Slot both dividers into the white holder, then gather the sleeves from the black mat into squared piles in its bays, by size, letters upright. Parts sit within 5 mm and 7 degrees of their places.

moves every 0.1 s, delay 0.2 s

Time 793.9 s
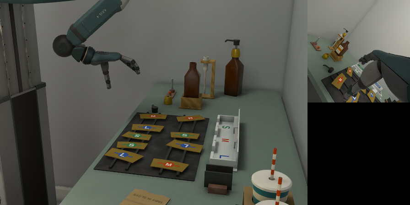C519 R477588582546588512587453512096t515488623i521606624m504606625e489492580

hold
Rm500498500
Ri498500500m500481499
Ri496500500m500456485
Ri495500500m501445462
Rm502458456
Ri498500500m502482468
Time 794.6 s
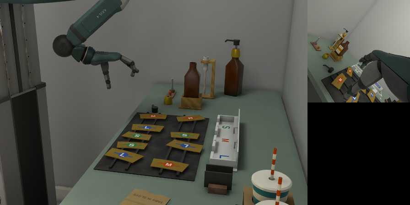C519 R477588582546588512587453512081t515488623i518606624m504562610e489492580

hold
Rm500499494
Rm500500496
B500500498
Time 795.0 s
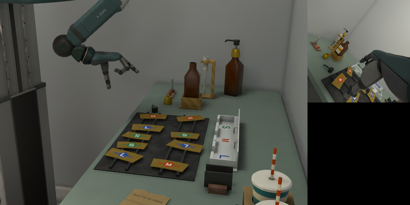C519 R477588582546588512587453512072t515488623i516605624m506544578e489492580

Rm500500498 B500500493
B500500485
B500500476
R500500499 B500500469
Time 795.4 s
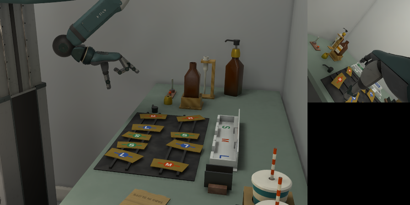C519 R477588581546588511588453510072t515488623i516605624m506544574e489492578

B500500463
B500500456
B500500449
B500500444
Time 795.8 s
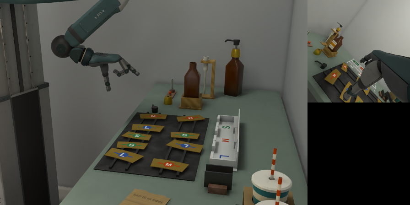C519 R477588570547588505588453498072t515488623i516605624m506544574e489492568

B500500439
B500500433
B500500428
R500500499 B500500425
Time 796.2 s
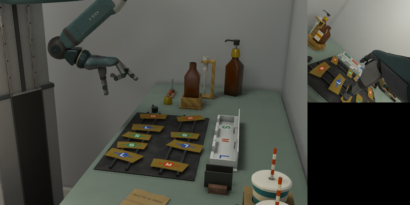C519 R475588554547588495586453482072t515488623i516605624m506544574e487492550

B500500422
B500500420
B500500418
B500500417
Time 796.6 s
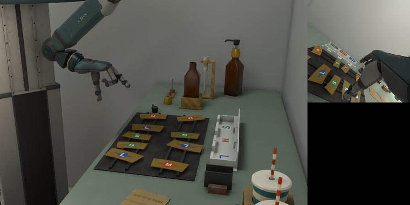C519 R470588537545588486581453464072t515488623i516605624m506544574e480492529

B500500415
B500500416
B500500417
B500500419
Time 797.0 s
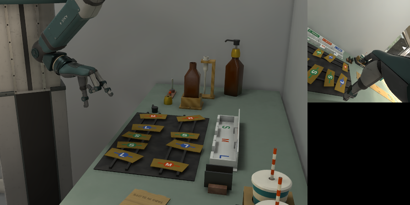C519 R457588517540588474567453443072t515488623i516605624m506544574e466492509

B500500421
B500500424
B500500427
B500500431
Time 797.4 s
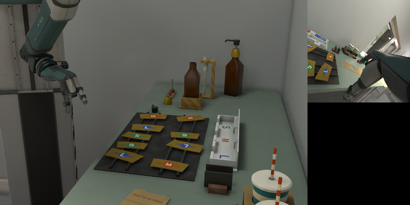C519 R444588505533588466554453430072t515488623i516605624m506544574e449492494

B500500437
B500500443
B500500448
B500500454
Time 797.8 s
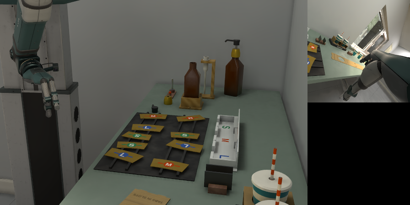C519 R431588497526588460539453421072t515488623i516605624m506544574e433492484

B500500461
B500500468
B500500475
B500500482
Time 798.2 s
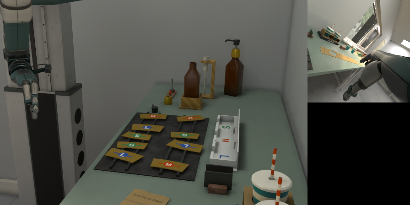C519 R421588493521588457530453417072t515488623i516605624m506544574e422492480

R501500501 B500500490
hold
hold
hold
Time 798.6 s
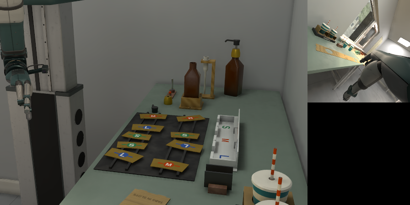C519 R419588492520588457527453416072t515488623i516605624m506544574e419492479

R512500493499494503500t500509501i499491501 B500500500
R526500486498488507500t500512501i499489501
R542498480497482511500t500513501i500486501
R555495479496478513500t500512500i500487500
R565490482495476514500t500513500i500487500
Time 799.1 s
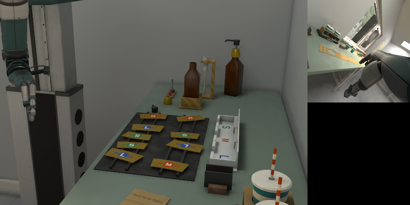C519 R429588487518589457544454423055t515499624i515594625m506544574e428484482

R571485488494475514500t500513500i500488500
R572481495493475514500t500512500i500488500
R572478502492476513500t500511500i500488500
R570475509492476511500t500509500i500488500
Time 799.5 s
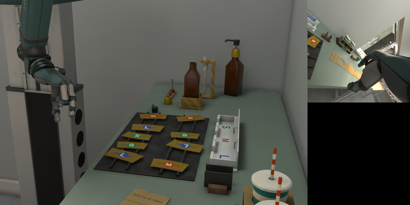C519 R458583481515588455577461449032t515514624i515578625m506544574e445463494

R568472516492477510500t500509500i500495500
R566470522492478509500t500509500i500495500
R563468527492478509500t500501499i500496499
R559466532491479508500t501509498i502486497m500500498
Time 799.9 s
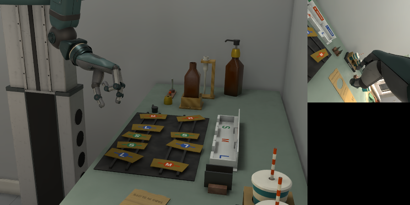C519 R487571486517584449594471484016t515525625i515568625m506544574e455445511

R555464536491479507500t500503499i500497499m501500500
R551463541491480507500t501512498i501491498m500500498
R548462544491480506500t499499501i499503501m500500501
R543461548491480505500t500506499i501494499m500500499
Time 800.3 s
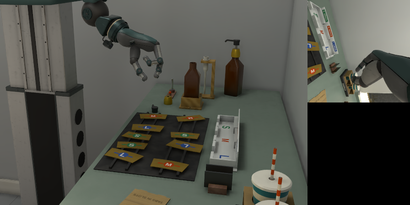C519 R509558498523580444597481513007t516530623i516560624m507544573e457430528

R538460550491481505500t499495502i499507502m500500502
R532461548492482504500
R525466544493484503500
R518474536495488502500t500498500
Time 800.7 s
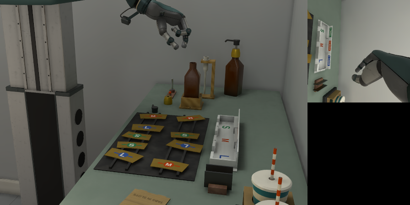C519 R528538520535573442589495546007t515531624i516562625m506544574e452417543

R512481526496492501500
R506490514498495501500
R502497506
hold
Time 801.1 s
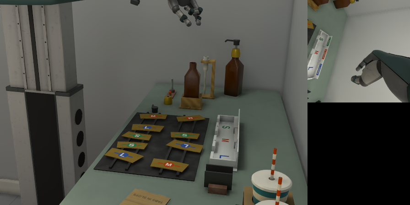C519 R534530531541571442582500557010t515529624i515565625m506544575e449413549

R500500500
hold
B503500502
B509500505
